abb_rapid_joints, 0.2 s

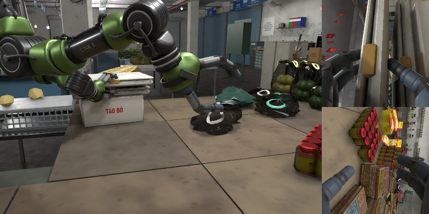R joints 37 26 83 18 -88 -39, 688 -531 270, 92 8 -37, 37 3 93, 65, tips 0 -41 145, 12 40 147, -12 40 147. L joints -52 4 83 -57 -105 93, 470 90 201, 62 77 15, -2 21 -98, 30, tips 0 24 144, 12 -24 146, -12 -21 146. Torso joints 622. Camera 416 -1054 380, 22 94 -25, 97 -23 0
T_ROB_R: MoveAbsJ [37.3,26.2,83.1,18.4,-87.7,-39.4], vmax, fine, tool0;
T_ROB_R: g_MoveTo 64.5;
T_ROB_R: Set_thumb [0.0,-41.4,145.3];
T_ROB_R: Set_index [11.5,40.3,146.7];
T_ROB_R: Set_middle [-11.5,40.3,146.7];
T_ROB_L: MoveAbsJ [-51.6,4.1,82.9,-57.1,-104.7,93.2], vmax, fine, tool0;
T_ROB_L: g_MoveTo 29.7;
T_ROB_L: Set_thumb [0.0,24.3,143.8];
T_ROB_L: Set_index [11.5,-24.5,145.8];
T_ROB_L: Set_middle [-11.5,-20.6,146.2];
Set_torso [621.5];

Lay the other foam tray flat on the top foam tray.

T_ROB_R: MoveAbsJ [37.3,26.2,83.1,18.4,-87.7,-39.5], vmax, fine, tool0;
T_ROB_R: g_MoveTo 64.8;
T_ROB_R: Set_thumb [0.0,-40.7,145.6];
T_ROB_R: Set_index [11.5,40.6,146.8];
T_ROB_R: Set_middle [-11.5,40.6,146.8];
T_ROB_L: MoveAbsJ [-51.6,5.0,79.0,-56.0,-102.8,96.0], vmax, fine, tool0;
T_ROB_L: g_MoveTo 14.7;
T_ROB_L: Set_thumb [0.0,8.3,138.8];
T_ROB_L: Set_index [11.5,-10.5,141.8];
T_ROB_L: Set_middle [-11.5,-4.6,140.2];
